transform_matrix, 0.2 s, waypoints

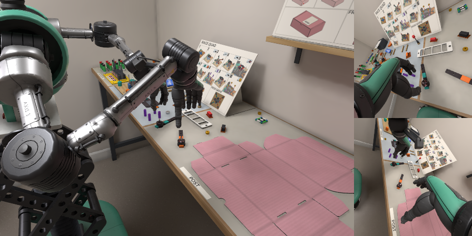R 383 -359 184, 1 0 -100, 64 77 1, 96, tips 15 -12 123, 21 106 124, 4 106 125, -13 107 122, -28 104 102. L 426 -100 101, 0 0 -100, -85 -53 0, 45, tips 15 -17 125, 24 -77 125, 6 -77 126, -10 -40 66, -22 -39 59. Base. Camera 73 -885 494, 43 77 -47, 87 -49 -1
right matrix: -0.766 0.643 0.008 0.383 0.643 0.766 0.004 -0.359 -0.004 0.008 -1.000 0.184; gripper: 0.096; thumb: 0.015 -0.012 0.123; index: 0.021 0.106 0.124; middle: 0.004 0.106 0.125; ring: -0.013 0.107 0.122; little: -0.028 0.104 0.102
left matrix: 0.529 -0.849 0.002 0.426 -0.849 -0.529 0.004 -0.100 -0.002 -0.004 -1.000 0.101; gripper: 0.045; thumb: 0.015 -0.017 0.125; index: 0.024 -0.077 0.125; middle: 0.006 -0.077 0.126; ring: -0.010 -0.040 0.066; little: -0.022 -0.039 0.059
base: 0.000 0.000 0.000

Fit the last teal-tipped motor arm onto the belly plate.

left matrix: 0.530 -0.848 0.001 0.427 -0.848 -0.530 0.003 -0.100 -0.002 -0.002 -1.000 0.067; thumb: 0.015 -0.017 0.124; little: -0.021 -0.039 0.059
